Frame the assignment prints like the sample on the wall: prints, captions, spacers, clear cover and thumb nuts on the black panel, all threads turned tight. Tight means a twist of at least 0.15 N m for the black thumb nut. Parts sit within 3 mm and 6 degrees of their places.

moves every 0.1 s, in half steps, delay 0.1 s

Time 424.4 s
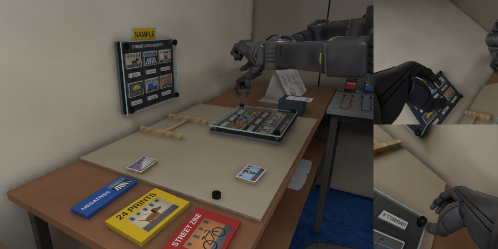C519 R567576569500600500422500563026t512520604i520558605m505559605r492534555l482533550e654506578 L536529458466569564536572441025t512480604i520442606m505441605r492466555l482467550e583510346

L396594317452404447500e536466464
L440600317450418441500e536474468
Re496498502 L478598328451432441500e534478474
L509588349456446441500
L530574372462460445500
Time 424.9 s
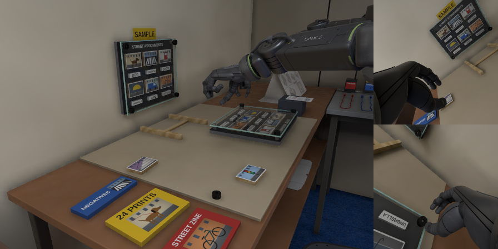C519 R567575569500600500422500563026t512520604i520558605m505559605r492534555l482533550e654506577 L522549422474595519586532459025t512480604i520442606m505441605r492466555l482467550e591505339

L540560399469470450500
L539544426475480459500
L533528450484488470500
L520514471490494483500
hold
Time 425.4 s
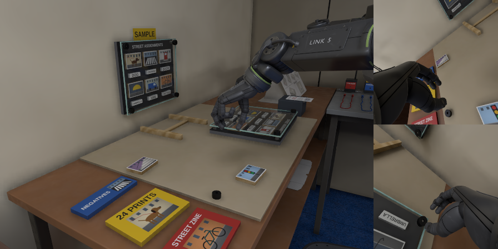C519 R567575569500600500422500563026t512520604i520558605m505559605r492534555l482533550e654506577 L529558407499600501595502469025t512480604i520442606m505441605r492466555l482467550e594504337

hold
hold
hold
R506498473500474500500
R509498446500446500500
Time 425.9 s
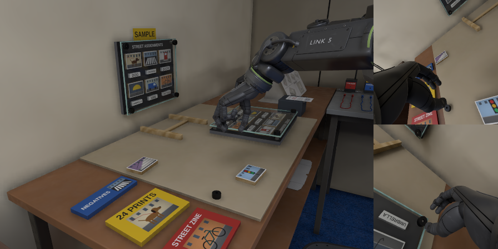C519 R567575568500600500420500560026t512520604i520558605m505559605r492534555l482533550e654506578 L530558406500600500595500470025t512480604i520442606m505441605r492466555l482467550e594504337

R512498424500426500500
R513498417500418500500
R514500415500414500500
R514500415500414500500
R514500415498414501500
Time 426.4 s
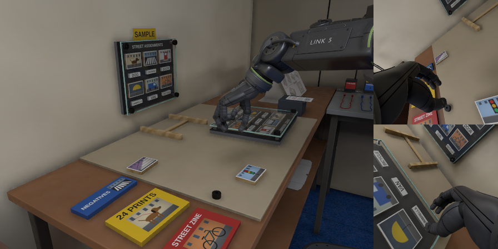C519 R569576552501600500400501510026t512520604i520558605m505559605r492534555l482533550e657506578 L530558406500600500595500470025t512480604i520442606m505441605r492466555l482467550e594504337

R514498415498414501500e484486498 Le498502501
R512498414498412501500
R513498415498412501500
R512500414498412501500
R512500414498414501500
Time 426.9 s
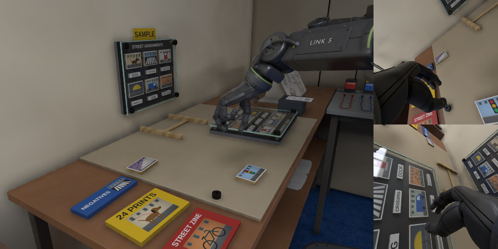C519 R572576535501600501413501451026t512520604i520558605m505559605r492534555l482533550e653504577 L530558406500600500595500470025t512480604i520442606m505441605r492466555l482467550e594505337

R514500413498414501500
R514500413498414501500
R515500412498412501500e436514480
R515500412498412501500e430512476
R514500413498414501500
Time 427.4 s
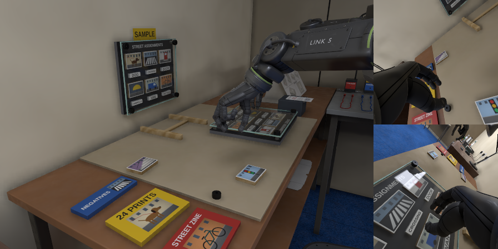C519 R574576518500600501456501410026t512520604i520558605m505559605r492534555l482533550e641505574 L530558406500600500595500470025t512480604i520442606m505441605r492466555l482467550e594505337

R514500415498414501500
R514500415500414500500
R514502415499414498500e440516470 Le496486502
R514504415499414498500e410516442
R512504414499414498500e409512433
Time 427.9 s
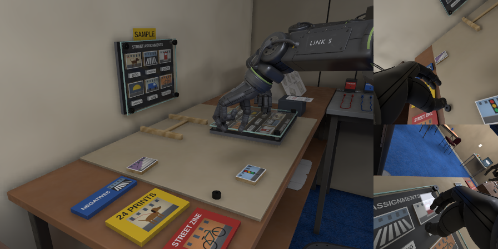C519 R576576500500600501515501401026t512520604i520558605m505559605r492534555l482533550e625509566 L530558406500600500595500470025t512480604i520442606m505441605r492466555l482467550e595504337

R512504414500414500500e410510426
R514502415500414500500
R514504415500414500500
R515508416500414500500e415492398
R513512417498416501500e416474386
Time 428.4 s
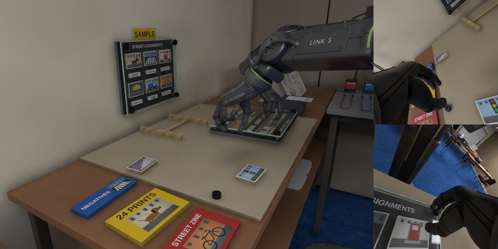C519 R578578483500600501569500427026t512520604i520558605m505559605r492534555l482533550e607511549 L530558406500600500595500470025t512480604i520442606m505441605r492466555l482467550e595504337

R514516424498424501500e423462383 Le497496503
R511512447500446500500e449472411
R507506473e472480447
Re490492478
hold
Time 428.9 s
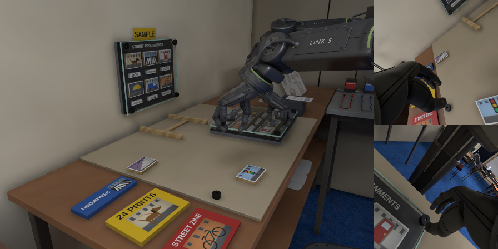C519 R580580473500600501590500456026t512520604i520558605m505559605r492534555l482533550e598506534 L529558406500600500595500470025t512480604i520442606m505441605r492466555l482467550e594504337

L503498503
hold
hold
hold
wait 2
R502510505
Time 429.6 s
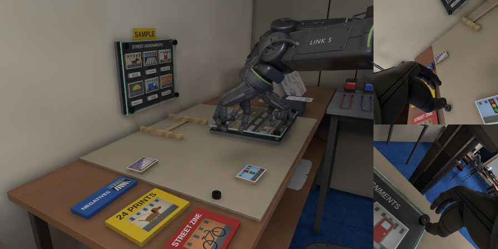C519 R580580473500600501590500456026t512520604i520558605m505559605r492534555l482533550e598506534 L530558406500600500595500470025t512480604i520442606m505441605r492466555l482467550e594504337

R503520507498500501500
R503528507
R502528505
R503524503
R503520501
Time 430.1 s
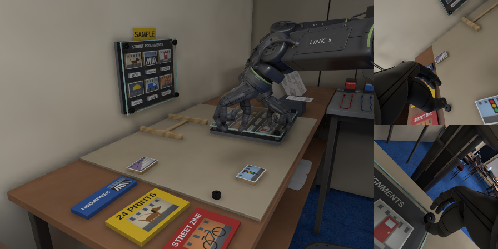C519 R580585474500600500590500456026t512520604i520558605m505559605r492534555l482533550e598509534 L530558406500600500595500470025t512480604i520442606m505441605r492466555l482467550e594504337

hold
hold
hold
Rt500503500i499498500m500498500
Rt501505500i499495500m500496500
hold
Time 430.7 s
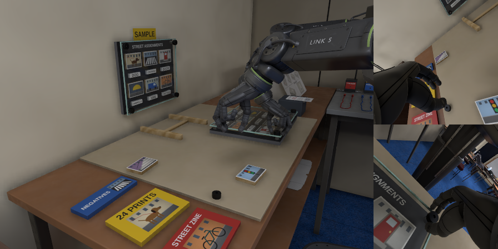C519 R580586474500600500590500456024t512521604i520557605m505558605r492534555l482533550e598510534 L530558406500600500595500470025t512480604i520442606m505441605r492466555l482467550e594504337

Rt500504500i500496500m500496500
Rt500502499i500499500m501500500
Rt501513496i499495498m500495498r500500498l500500499
R503500501t503523491i499490496m500491496l500500498
Rt503527488i498487495m499488494r500500497
R503498501500502500500l501500498
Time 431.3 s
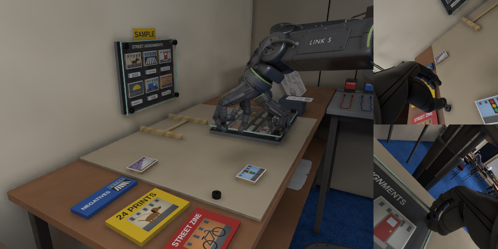C519 R580587474500600500590500456014t512526604i520552604m505554604r492534553l482533548e598510534 L529558406500600500595500470025t512480604i520442606m505441605r492466555l482467550e594504337

R504498500500512500500t503526489i498488496m500488495r500500498l501501498
R504498500500526500500r500500498
R504498500500546500500r500500498l500500498e513496529
R504498500500566500500t504525490i498489496r500500498l500500498 Le496500502
R503498501500578500500t504523491i498490497m499490496r500500498
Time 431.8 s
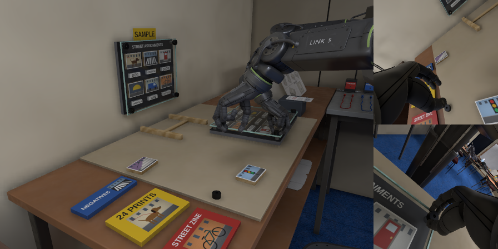C519 R580587474500600500578500438013t512526604i520551605m506553604r492534550l482533545e600509538 L530558406500600500595500470025t512480604i520442606m505441605r492466555l482467550e595504337

R503498503498584501500t504521492i498491497r500500498l500500498
R503498503498586501500t503519493i498492497m499491496r500501498l500501498
R503498503498588501500t502517494m500492497e529474546
R503498501500588500500t502516494i499492497
R503498501500582500500r499501499l500501500
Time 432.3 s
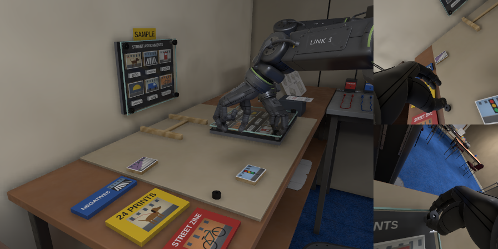C519 R580587474500600500529500404014t512527604i520552605m505554605r492535548l482535543e606505548 L530558406500600500595500470025t512480604i520442606m505441605r492466555l482467550e595504337

R503498501498560501500t503517494m500491496
Rt503519493i498491497m500490496
Rt504521492i498490496m500489495r500501499
hold
Rm499489495
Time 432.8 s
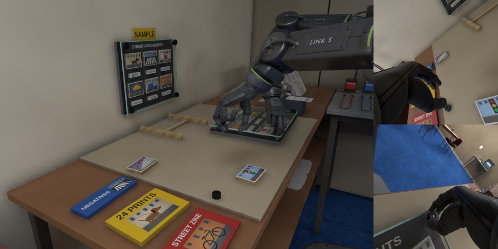C519 R580587473500600500503500400014t512527604i520552605m506554605r491536547l482535543e607500549 L530558406500600500595500470025t512480604i520442606m505441605r492466555l482467550e594504337

hold
Rt502511497i499495499m500494498
Rt500499500i500501500m501500500
Rm501501500
Rt500499500i500501500m500502500
Rt500498500i500502500m500502500
Rt500497500i500502500m500502500
Ri500503500m500502500
Ri500501500
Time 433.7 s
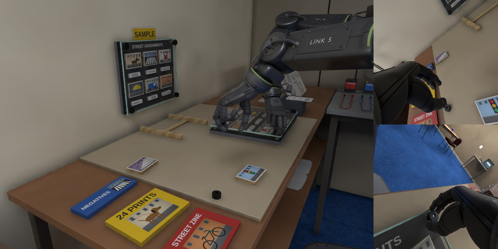C519 R580587474499600500503500400022t512522604i521556605m506558605r491536547l482535543e607500549 L530558406500600500595500470025t512480604i520442606m505441605r492466555l482467550e594504337

R503498501500478500500t500495500i500504500m500504500r500499503l500498502e497514497
R503494501502440499500t501495500i499504500m500503500l500499502
R500492500500404500500t501499500i499501500m500499500r500498506l500498505
R500494500500384500500m500498500r500500504l500500503e469554455
R502496499499376498500r500500503
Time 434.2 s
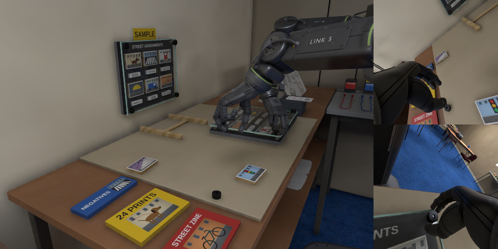C519 R580586474499600501544501410027t512519604i520559605m506559605r492534552l481533547e605507546 L530558406500600500595500470025t512480604i520442606m505441605r492466555l482467550e594503337

R502496499499372498500r500500502l501500501e452526416
R504496498499392498500l501500501 Le498500501
R502496499500430500500l500500501
Rr500500501l500500501
Rl500500501
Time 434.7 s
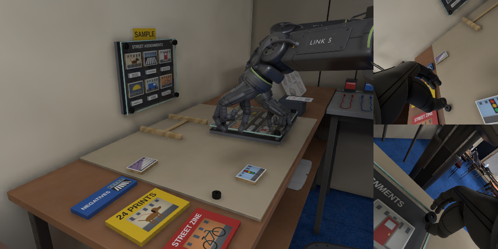C519 R580586473500600500589500455026t512520604i520558605m506559605r492534554l482534549e598510534 L530558406500600500595500470025t512480604i520442606m505441605r492466555l482467550e594504337

R503500503500498500500
Rr500499501
hold
R503502501
R503506501t500501500i500498500m500498500l501499501
Rt500503500i500496500m500495500
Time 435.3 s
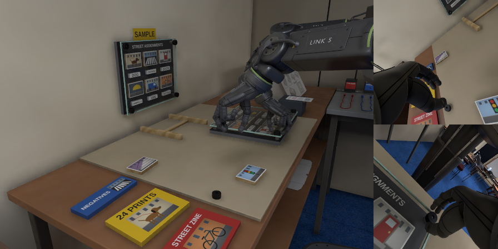C519 R580586473500600500590500456025t512520604i520558605m506558605r492533556l482533550e598510534 L530558406500600500595500470025t512480604i520442606m505441605r492466555l482467550e594504337

hold
Rt500503500i500496500m500495500
Rt500503500i500497500
Rt500503501m499500500
Rt500502500m499497499
Rt501513496i499494498m499492497r500500498l500500498
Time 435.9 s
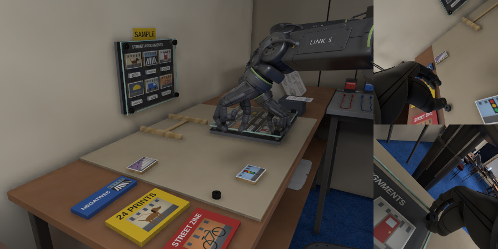C519 R580586473500600500590500456017t513524605i520552605m505554605r492533556l482533550e598510534 L530558406500600500595500470025t512480604i520442606m505441605r492466555l482467550e594504337

Rt502523490i498489496m500487494
Rt503525490i498489496m500486494r500500497
R502498499500502500500i498489496m499485494l501500498
R502498499500512500500t502521492i499491497m499487495r500500497
R502498499500526500500t501517494i499493498m499489496l501500498
R503500501500548500500r500500498l500500498
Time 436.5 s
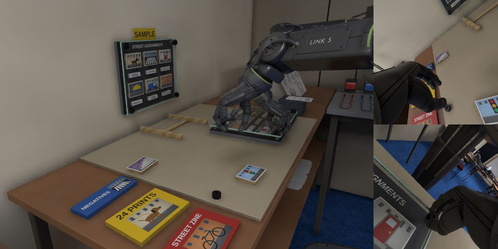C519 R580587473500600500588500453013t513526604i520550604m505552605r492533552l483533547e598510535 L530558406500600500595500470025t512480604i520442606m505441605r492466555l482467550e594504337

R503500501500566500500t501516495i499494498m500490496r500500498l500500498e522492545
R503500501500578500500t502515495r500500498l500500498
R503500501500584500500t504513496i499496499m500491497r500501498l500501498
R501500502500588500500t505512497i499497499m499492497
R501500502500588500500t506511497i499498499m499493497r500501499e529472544
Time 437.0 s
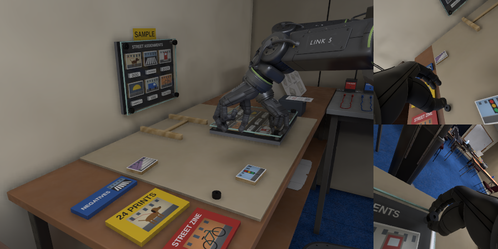C519 R580586473500600500557500418014t509525604i520550605m506553606r492533549l482533544e604508545 L530558406500600500595500470025t512480604i520442606m505441605r492466555l482467550e595504337

R501500502498588501500t506510497r500501499l500501499
R501500502498584501500t507510498i499499500
R501498502498560501500t508512497i499496499m500490497
R503498503t509515495i498492498m500489496r499501499l500501500
R503498503500514500500i498492497
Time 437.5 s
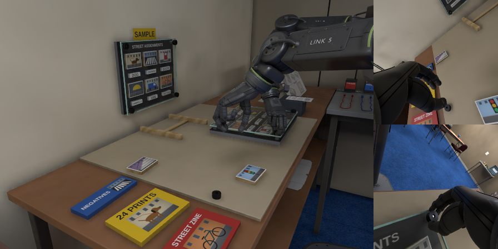C519 R580587473500600500507500400014t508526604i520552605m506553606r492535548l482534543e607501549 L529558406500600500595500470025t512480604i520442606m505441605r492466555l482467550e594504337

Rt510514496m499490496
Rt510513496i499494498m498491496r500501499
Rt509512496
Rt505511496m499490496
Rt502505499i499497499m500495498
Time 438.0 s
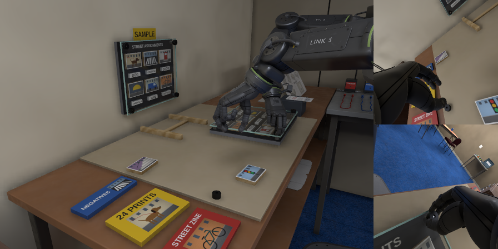C519 R580586473500600500503500400015t514525604i520552605m505554606r491536547l482535543e607500549 L530558406500600500595500470025t512480604i520442606m505441605r492466555l482467550e594504337

Rt499500500i499500500m501500500
Rt499499500i500501500m500501500r500499500
Rt499498500i500502500m500501500
Rt500498500i500502500m500502500
R503500501t500497500i500502500m500502500
Rt500497500i500503499m500503499
Rm500503499
Ri500502500m500503500r500500501
Ri500502500m500501500r500499503l500500502
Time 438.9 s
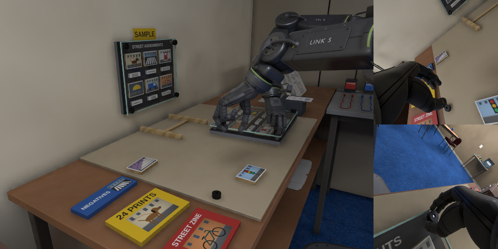C519 R580586474500600500503500400024t513521604i520557604m505560605r492535547l482535543e607500549 L530558406500600500595500470025t512480604i520442606m505441605r492466555l482467550e594504337

R503498501500478500500t500496501i500505501m500503500l500498504e497516497
R501494502501440502500m500502500r500499505l501497504
R500492500500404500500t500499501i500500501m500498500r500500506l501498505e479556472
R500494500500384500500t500501500i500498500m500497500r500500505e468554453
R502496499499376498500e456540430
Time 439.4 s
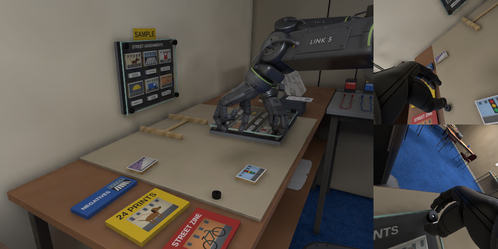C519 R580586474500600501544501410028t513519605i520559606m505559605r492534554l482533549e605507546 L530558406500600500595500470025t512480604i520442606m505441605r492466555l482467550e594504337

R502496499499372498500
R504496498499392498500
R502496499500430500500e474506448
hold
hold
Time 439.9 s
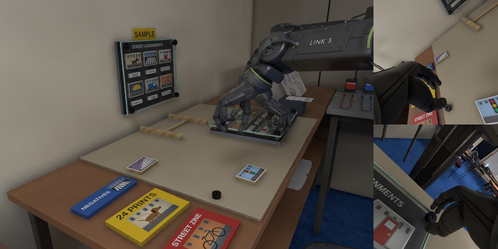C519 R580585473500600500589500455026t513520605i520559605m505559605r492534555l482533550e598510534 L530558406500600500595500470025t512480604i520442606m505441605r492466555l482467550e594504337

hold
R503498501500500500500
hold
R503502501
R503506501t499503500i500497500m500497500
Rt499505500i500495500m500495500
Rt500505500i500495500m500495500
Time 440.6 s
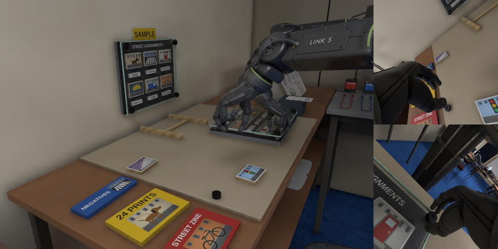C519 R580586473500600500590500456023t513521605i520557605m505557605r492534555l482533550e598511534 L530558406500600500595500470025t512480604i520442606m505441605r492466555l482467550e594504337

Rt500505500i500496500m500496500
R503500501t501506498i499498499m500498499
Rt502517494i499494497m499493496r500500498l500500498
R503500501500502500500t503525490i498490496m499489495
R503498501500512500500t503525490i499489497m499489495r500500497l501500498
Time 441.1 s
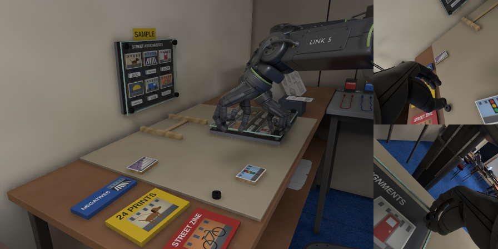C519 R580587473500600500590500456014t513526604i520552604m505553604r492534554l482533548e598511534 L530558406500600500595500470025t512480604i520442606m505441605r492466555l482467550e594504337

R504498500500526500500t502525489i498489496m500489495l501501498
R504498500500546500500t501523491i498489497r500500498e517496534
R504498500498566501500t500517494i499493498m500492497r500500498l500500498
R503498501498578501500t502519493i499492497m499491496r500500498l500500498e527490551
R503498501498584501500t503515495i499495498m499492497r500500498
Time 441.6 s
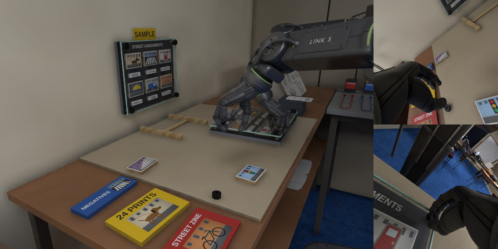C519 R580587474500600500571500429013t510526604i520550604m505554605r492534551l482533546e601510541 L530558406500600500595500470025t512480604i520442606m505441605r492466555l482467550e594503337

R502498499500586500500t505513496i499497499m500492497r500500498l500500498
R502498499500588500500t507514496m500491497r500501498l500501498e529470544
R502498499498588501500t508515495
R503498501498584501500i499496499m499490496r500501499e515446519
R503498501497560499500t509515496r500501499l500501499
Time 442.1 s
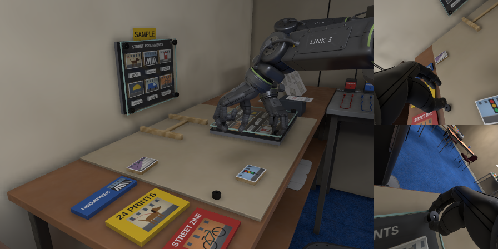C519 R580587474500600501518501402013t507527603i520550604m506554605r492535548l482534543e607503549 L530558406500600500595500470025t512480604i520442606m505441605r492466555l482467550e594504337

R501498502497534499500t511515496
hold
Rt513513496i498498499m499491496r499501499
Rt512511497m500492497
Rt511510497
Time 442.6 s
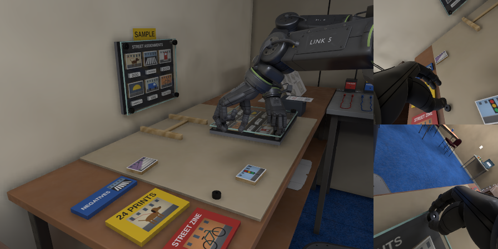C519 R580587474500600499504499400013t509527604i520551605m505555605r491536547l482535542e607500549 L530558406500600500595500470025t512480604i520442606m505441605r492466555l482467550e594504337

Rt505505499i499498500m500496499
Rt499500500i500499500m500499500r501500500
Rt499500500i500501500m500501500
Rt499499500i500502500
Rt500498500i500503500m500502500
Rt500497500i500503500m500502500
Rt500496500i500503500m499504500
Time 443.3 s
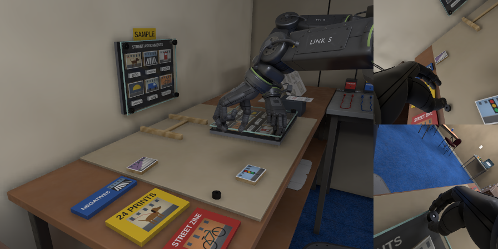C519 R580586474500600500503500400020t508524604i521554605m505558606r492536547l482535542e607500549 L530558406500600500595500470025t512480604i520442606m505441605r492466555l482467550e594504337

Ri500503500m500502500
Ri500501500
Rt502499500i500501500m500499499r499500502l500498502
R502498499501478502500t503496500i500504500m500502499r499499503l500498505
R500494500501440502500t504496500i499505500r500497504l500499503e491542491
R500492500500406500500t503500500i499501500m500499500r500498505l500500502
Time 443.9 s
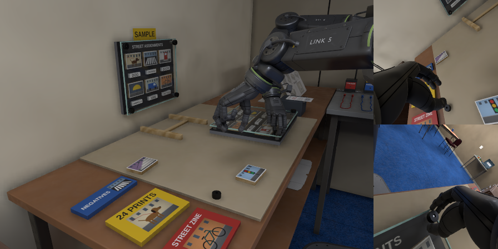C519 R580586473500600500509500400028t510519604i521559605m505560605r491535549l482533545e607503549 L530558406500600500595500470025t512480604i520442606m505441605r492466555l482467550e594504337

R502494499500384500500r500500503l501500503e467552451
R502494499499376498500r500500503
R504496498499372498500l501500503e451522415
R502498499499392498500r500500502
R502498499500430500500l500500501
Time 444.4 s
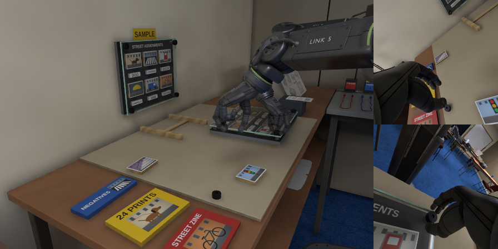C519 R580586473500600500578500438026t512520604i520559605m505559605r492534554l482533549e599510537 L530558406500600500595500470025t512480604i520442606m505441605r492466555l482467550e594504337

hold
R503498503
hold
hold
R503504501
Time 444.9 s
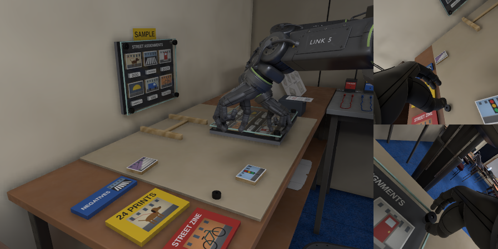C519 R580585473500600500590500456026t512520604i520559605m505558605r492534555l482533550e598510534 L530558406500600500595500470025t512480604i520442606m505441605r492466555l482467550e594504337

R502506499t501502500i500498500m500498500
R503506501t501504500i500496500m500495500
Ri500496500
Rt500503500i500496500m500495500
R503500501t500503500i500496500
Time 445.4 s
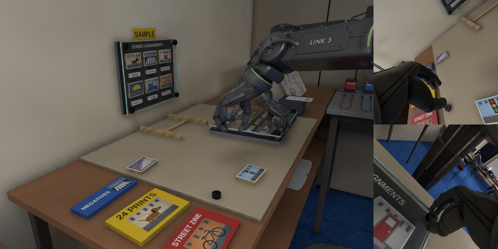C519 R580586473500600500590500456019t513523604i520555605m505554605r492534555l482533550e598511534 L530558406500600500595500470025t512480604i520442606m505441605r492466555l482467550e594504337

Rt500502500i500499500m500498500
Rt501509498i499497499m500496498r500500498l500500499
Rt501512496i499496498m500494497l500500498
R503500501500502500500r500500498
R503498501500512500500t501515495i499493498m500492497r500500498l501500498
R503498501500526500500t502518495i499491498m500491497r500500498l501500498
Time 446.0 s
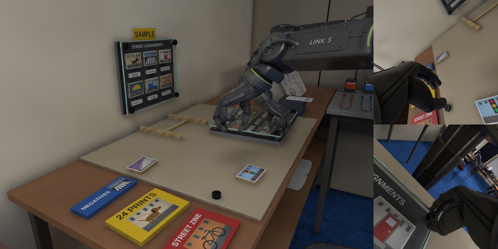C519 R580587473500600500590500455015t513525604i519553604m505553605r492534553l482533548e598511534 L530558406500600500595500470025t512480604i520442606m505441605r492466555l482467550e594504337

R503498501500548500500t502519493m500490496r500500498e517498534
R503498501500566500500r500500498l500500498
R503500503500578500500t503518494i499493497r500500498l500500498e527486551
R503500503500584500500t505516495m499491496r500500498
R503498503498586501500t507514496i499495498m499492497r500500498l500500498
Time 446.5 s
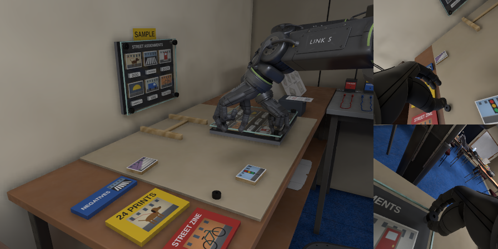C519 R580587473500600500566500425014t508526604i520551605m506553605r492534550l482533545e603509543 L530558406500600500595500470025t512480604i520442606m505441605r492466555l482467550e594504337

R503498501498588501500t509515496m499491497r500501498e529474546
R503498501498588501500t511516495i499495499m499490496l500501499
R503498501497584499500t512518494m498489495
R501498502497560499500t509517494r499501499
R501500502497534499500t509515495i499497499l500501499
